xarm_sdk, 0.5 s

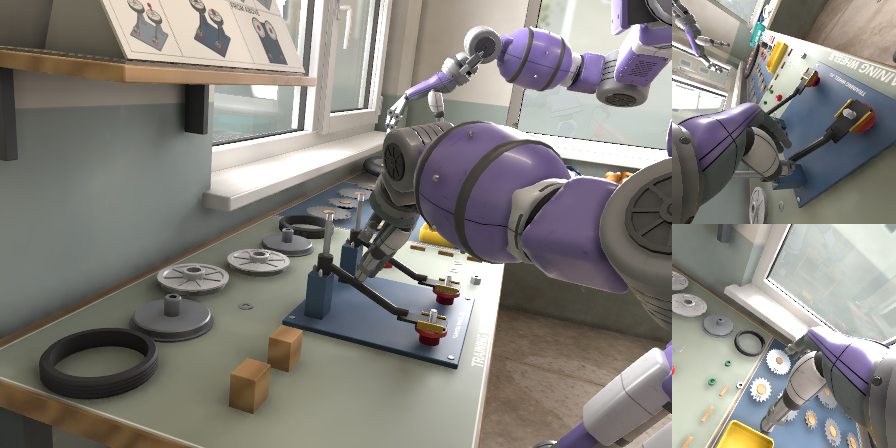R 439 -410 234, 0 0 -100, 100 0 0, 96, tips 15 -12 123, 21 106 124, 4 106 125, -13 107 122. L 396 74 90, 43 -1 -90, -1 100 -1, 19, tips 14 -30 124, 23 -64 125, 6 -64 125, -11 -42 58. Base. Camera 231 756 349, 29 -92 -27, -94 -33 10
right.set_servo_cartesian([439.0, -409.8, 234.4, 180.0, 0.0, 90.0])
right.set_gripper_position(850)
right.move_thumb(14.9, -12.0, 123.1)
right.move_index(21.1, 105.6, 124.2)
right.move_middle(3.9, 106.3, 125.3)
right.move_ring(-12.5, 106.7, 121.6)
left.set_servo_cartesian([395.7, 73.8, 89.6, -179.3, 25.6, -179.0])
left.set_gripper_position(165)
left.move_thumb(14.3, -30.2, 124.2)
left.move_index(23.1, -63.5, 124.9)
left.move_middle(6.0, -64.0, 124.8)
left.move_ring(-10.7, -42.1, 57.9)
base.move(0.0, 0.0, 0.0)

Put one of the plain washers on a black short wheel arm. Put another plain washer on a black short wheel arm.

left.set_servo_cartesian([395.8, 73.8, 96.5, -179.2, 25.6, -179.0])
left.set_gripper_position(214)
left.move_thumb(15.3, -27.3, 124.2)
left.move_index(23.5, -65.5, 124.9)
left.move_middle(6.0, -66.0, 124.8)
left.move_ring(-10.2, -40.5, 65.7)
base.move(-0.3, -0.2, 0.0)
